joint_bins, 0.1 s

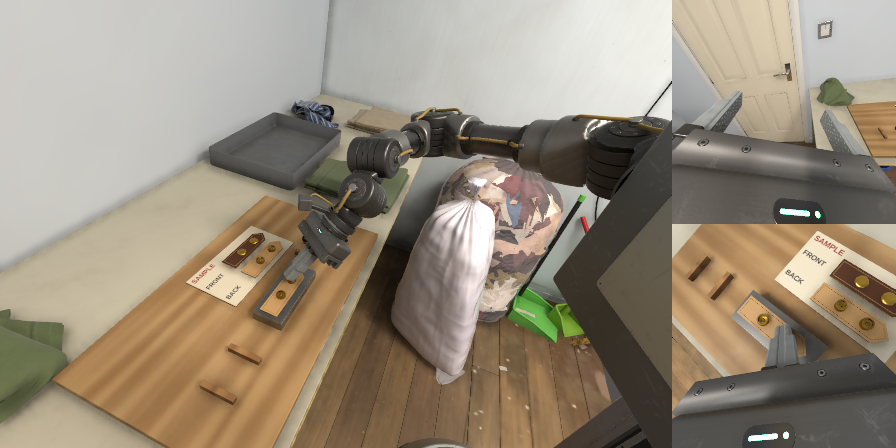R joints 62 53 -72 117 -52 -31 -79, 554 -231 912, 54 35 -76, 55 -84 1, 0. L joints 6 82 38 142 -60 -22 -80, 479 422 1275, 97 -16 -16, -22 -89 -40, 110. Torso joints 747. Camera 488 237 1400, -1 -80 -60, -99 -9 13

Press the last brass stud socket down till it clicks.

130 129 130 130 127 128 130 1 128 128 127 128 129 128 128 255 128
